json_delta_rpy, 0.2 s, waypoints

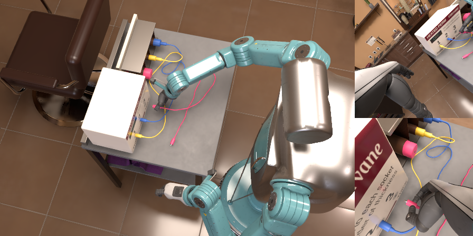R 564 -123 52, 38 65 -66, -1 -71 -71, 2, tips 18 35 106, 18 57 108, 6 46 61. L 377 242 229, -2 0 -100, -100 0 2, 96, tips 15 12 123, 21 -106 124, 4 -106 125. Base. Camera 256 496 1655, 12 -35 -93, -97 -24 -4

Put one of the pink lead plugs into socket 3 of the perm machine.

{"right": {"position": {"x": 17.1, "y": 1.1, "z": -0.5}, "rotation": {"roll": 0.1, "pitch": 0.9, "yaw": -1.1}, "grip": 0.00, "thumb": {"thumb_x": 1.3, "thumb_y": 12.3, "thumb_z": -6.8}, "index": {"index_x": 3.1, "index_y": -12.2, "index_z": -7.8}, "middle": {"middle_x": 0.0, "middle_y": 0.4, "middle_z": -0.2}}, "left": {"position": {"x": 0.1, "y": 0.0, "z": -0.1}}, "base": {"forward": 0.1, "left": 0.0, "turn_left": 0.0}}
